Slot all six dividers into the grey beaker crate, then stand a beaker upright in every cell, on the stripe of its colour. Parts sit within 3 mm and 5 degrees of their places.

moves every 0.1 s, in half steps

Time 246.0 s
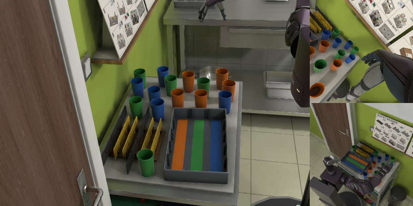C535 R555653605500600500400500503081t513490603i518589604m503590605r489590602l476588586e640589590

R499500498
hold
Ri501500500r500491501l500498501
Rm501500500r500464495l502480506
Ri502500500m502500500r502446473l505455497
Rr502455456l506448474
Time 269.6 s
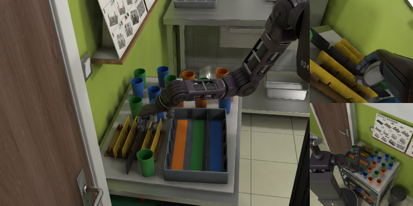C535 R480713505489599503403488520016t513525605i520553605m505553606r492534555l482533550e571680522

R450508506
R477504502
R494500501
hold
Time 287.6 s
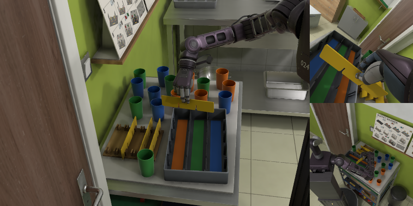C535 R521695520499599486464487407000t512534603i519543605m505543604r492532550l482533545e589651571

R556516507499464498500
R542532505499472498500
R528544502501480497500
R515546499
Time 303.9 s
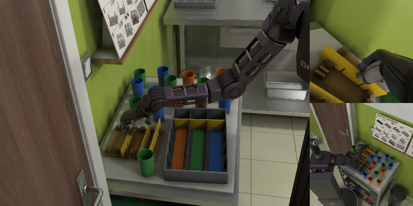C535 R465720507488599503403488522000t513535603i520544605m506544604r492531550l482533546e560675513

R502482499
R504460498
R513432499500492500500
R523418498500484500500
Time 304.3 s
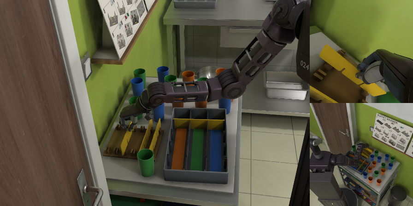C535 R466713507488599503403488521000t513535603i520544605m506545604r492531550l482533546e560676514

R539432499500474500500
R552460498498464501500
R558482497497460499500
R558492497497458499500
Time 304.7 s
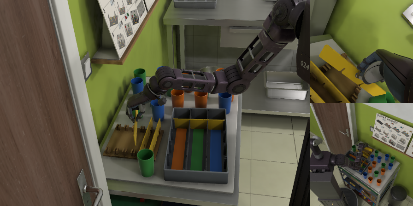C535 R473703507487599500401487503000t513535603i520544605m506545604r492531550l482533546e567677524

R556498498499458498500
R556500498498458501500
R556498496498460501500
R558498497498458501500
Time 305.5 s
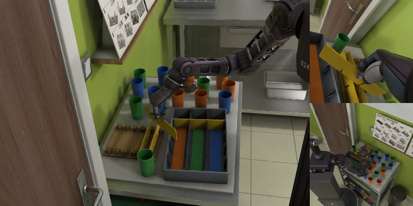C535 R497702506490599491417487446000t513535603i520544605m506545604r492531550l482533546e581673547

R554498497497458499500
R554498497499458498500e519478535
R554498497499460498500
R554498497499460498500
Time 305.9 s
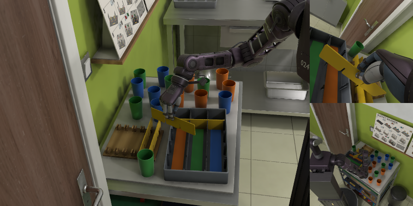C535 R508702506494599488435487425000t513535603i520544605m506545604r492531550l482533546e585669554

R556498496499460498500
R556496496499460498500
R553498495499460498500
R553498495499458498500
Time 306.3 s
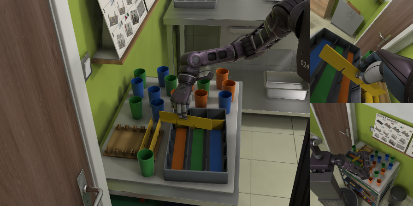C535 R519702505498599486459487410000t513535603i520544605m506545604r492531550l482533546e587664560

R553500495499460498500
R549504497499464498500e501478522
R538514496499472498500e496478520
R521522497499484498500e496488511
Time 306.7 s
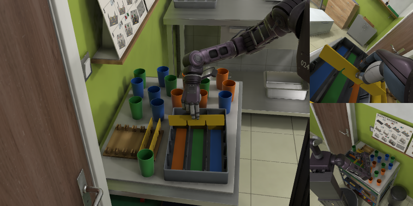C535 R528702505502599486480486403000t513535603i520544605m506545604r492531550l482533546e588660564

R510518498
R504508498502498499500
hold
hold
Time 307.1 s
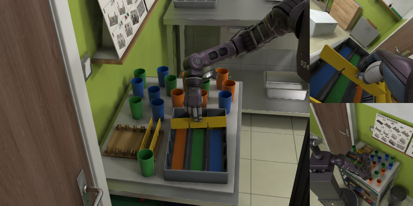C535 R530705505504599486485487402000t513535603i520544605m506545604r492531550l482533546e587660564

hold
hold
R498500496
hold
R498500496
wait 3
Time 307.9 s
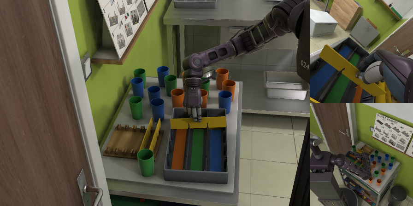C535 R529705505504599486485487402000t513535603i520544605m506545604r492531550l482533546e587660564

R502500499499502503500
R502500499498504505500
hold
R503502496
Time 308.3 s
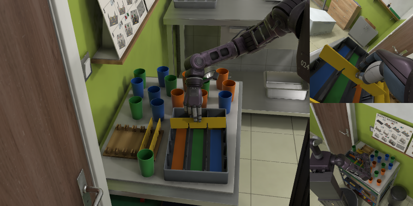C535 R530705505501599485484486402000t513535603i520544605m506545604r492531550l482533546e589661564

R501506497
R501508497
R501510497
R501510497
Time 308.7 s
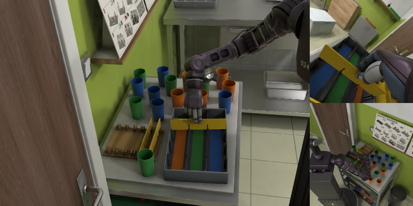C535 R530707505501599485484486402000t513535603i520544605m506545604r492531550l482533546e589661563

R499508498
R497508499
R497508499
R499510498
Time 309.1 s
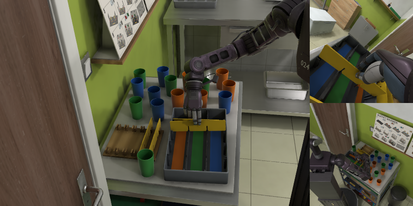C535 R529709505501599485484486402000t513535603i520544605m506545604r492531550l482533546e589662563

R501512497
R501512497
R501508497
hold
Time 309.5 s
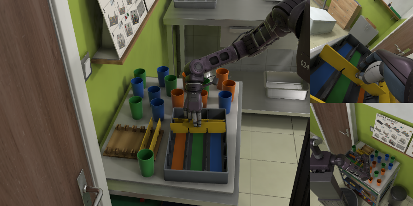C535 R529711505501599485484486402000t513535603i520544605m506545604r492531550l482533546e589663562

hold
hold
R502510499502502504500
R502520499
R502528499503500505500
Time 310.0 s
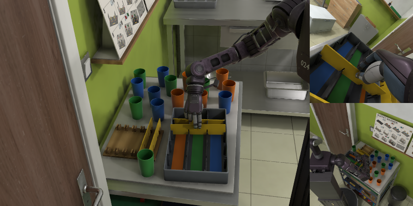C535 R530714505499599486483486402000t513535603i520544605m506545605r492531550l482533546e590663561

R501528497503500505500
R503528496
R501526497500500504500
R501520497
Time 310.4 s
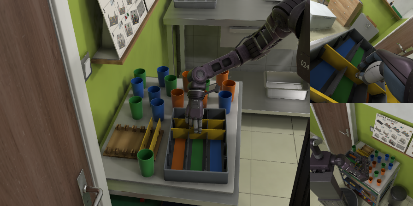C535 R530719505496599486484486402000t513535603i520544605m506545605r492531550l482533546e591666560

R501512497
R502508499
R501506497
hold
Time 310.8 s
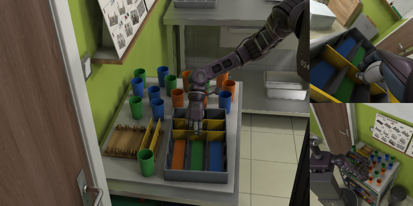C535 R530721505496599486484486402000t513535603i520544605m506545604r492531550l482533546e592666559

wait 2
Rt502517493i498491496m499492496
R499500498t499500500i500499500m500499500
R501498497t500498500i500502500m500502500
R501496497t500496500i500504500m500504500
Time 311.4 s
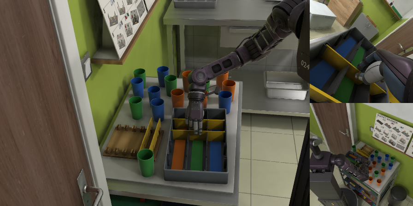C535 R530720505496599486484486402000t512533604i520545606m506546605r492531550l482533546e592666559

R499486498500502500500t500493500i501511500m500508500r500500501l500500501
R495474498501506502500t500492500i500509499m500508500l500500503
R484466499500518500500t500495500i500506499m500505500r500501504
R472466498500528500500i499501500r500501503l501500503
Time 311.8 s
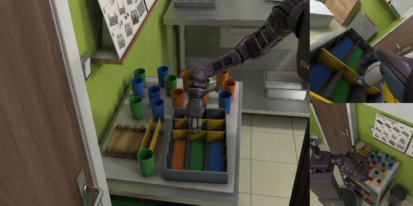C535 R528716505495599487479486403016t512525604i520554605m506554605r492531551l482533548e592665560

R463474497500534500500m499500500
R461486496500536500500t500500501l500500501
R461494496500538500500r500501501
R461496496502538499500
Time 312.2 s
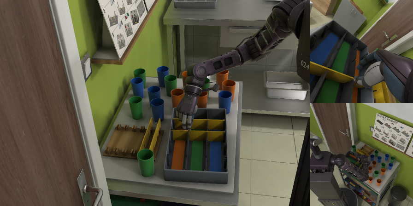C535 R521713505492599488456486412016t512525605i520554605m505554605r492532554l482533549e592667558

R461496496502540499500
R461496496500540500500r500501501l501500501
R463496495500538500500
R463496495500538500500
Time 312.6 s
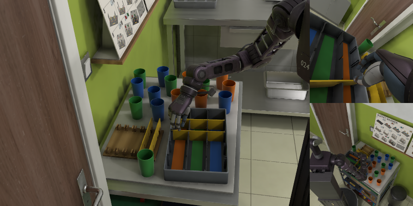C535 R514712505490599491435487425016t512525605i520554605m505554605r492533555l482533550e592672553

R461496496500538500500r500500501
R462496498500538500500
R463498497500538500500
R463498495500538500500
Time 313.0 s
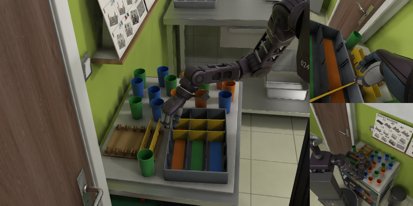C535 R505712504488599494416487447016t512525605i520554605m505554605r492533556l483533550e590677544

R461496496500538500500
R461496496502538499500
R461496496502538499500
R461496496500538500500e478518433
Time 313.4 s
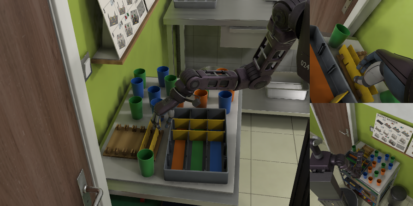C535 R497711504488599497405488471016t512525605i520554605m505554605r492533556l483533550e586682532

R461496496500538500500
R461496496500538500500
R461496496500538500500
R461496496500538500500e466500456
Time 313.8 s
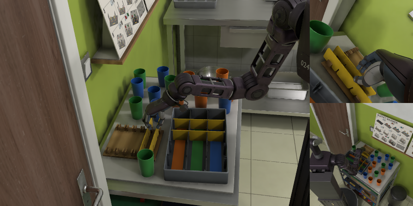C535 R489710504488599500401488497016t512525605i520554605m505554605r492533556l483533550e581684519

R463498495500536500500e463494469
R466502498501534502500e466492470
R475512498501524502500e476494478
R488520497500514500500e487496491
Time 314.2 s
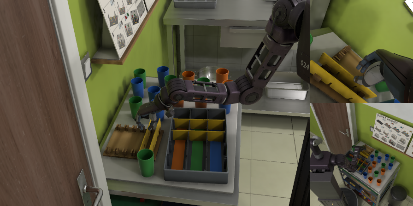C535 R481711504488599502403488520016t512525605i520554605m505554605r492533556l483533550e574683513

R496516497500506500500e493498499
hold
hold
R502498499
hold
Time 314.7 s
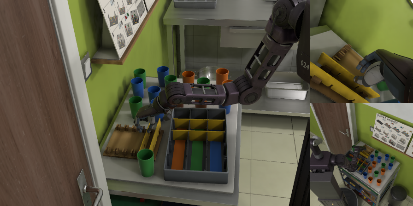C535 R481713503488599503403488522016t512525605i520554605m505554605r492533556l483533550e574682513

hold
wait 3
R504516500t500506500i500495500m500496501
R507532501502500499500
R507536501t500506500i500494500m500495500
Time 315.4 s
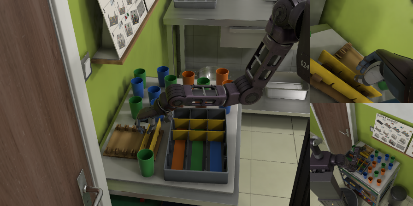C535 R481716504488599503403488522010t512529605i520551606m505551606r492533556l483533550e575683513

R504524498t500506500i500494500m500494500
Rt500506500i500494500m500494500
R502504499i500494500m500494500
Rt501507497i499496498m500497498
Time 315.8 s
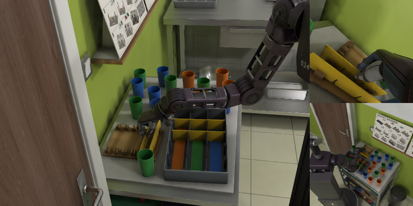C535 R482720504488599503403488522000t512533606i520546606m505546606r492533556l483533550e575683513

Rt503522490i497490495m499491494r500500498l500500498
Rt505534480i496484491m499485490
R499500498t506536477i496481490m499483489r500500497
Rl500500498
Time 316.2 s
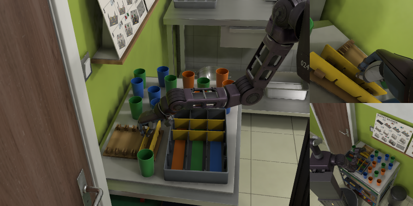C535 R482720504488599503403488522000t512536604i519545605m504545605r492533554l482533549e575683513

Rt506534478r500500498
Rr500500498l501500498
Rr500500498l501500498
hold
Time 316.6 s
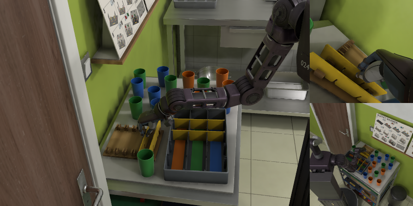C535 R481720504488599503403488522000t512536604i519545605m505546605r492533551l483533546e575683513

Rt506533479r500500498l500500498
Rr500499499
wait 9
R502482499
R502462499
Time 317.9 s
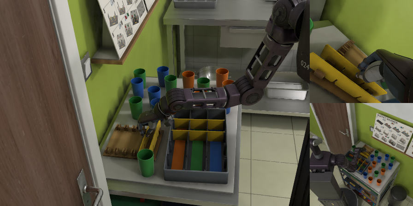C535 R481719504488599503403488522000t512536604i519545605m505546605r492532550l482533545e575683513

R502432499
R504408498500498500500
R513400494500488500500
R524414491500478500500
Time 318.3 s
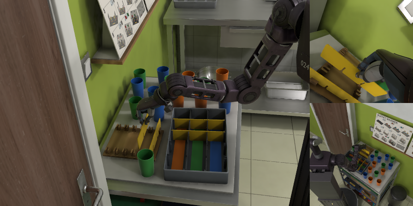C535 R482703504488599503403488519000t512536604i519545605m505545605r492532550l482533545e573682514

R532442489498468501500
R538470487498462501500
R540490486497460499500
R540500486499462498500
